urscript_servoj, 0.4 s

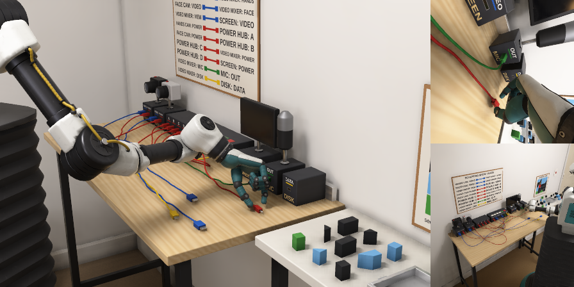R joints 1 36 79 -12 -66 31, 369 -611 26, -32 -47 -83, 82 -57 0, 12, tips 16 28 124, 15 66 126, 6 44 74, -10 40 66, -21 39 59. Torso joints 415. Base. Camera -800 -1184 600, 82 48 -31, 50 -87 -3
servoj([0.0119, 0.6277, 1.3828, -0.2158, -1.1454, 0.5436])
rq_move(223)
set_thumb([0.016, 0.028, 0.124])
set_index([0.015, 0.066, 0.126])
set_middle([0.006, 0.044, 0.074])
set_ring([-0.010, 0.040, 0.066])
set_little([-0.021, 0.039, 0.059])
set_torso([0.415])
set_base([0.000, 0.000, 0.0000])

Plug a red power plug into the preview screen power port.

servoj([0.0231, 0.6060, 1.3396, -0.2423, -1.1165, 0.5547])
rq_move(224)
set_index([0.014, 0.067, 0.125])
set_middle([0.006, 0.043, 0.073])
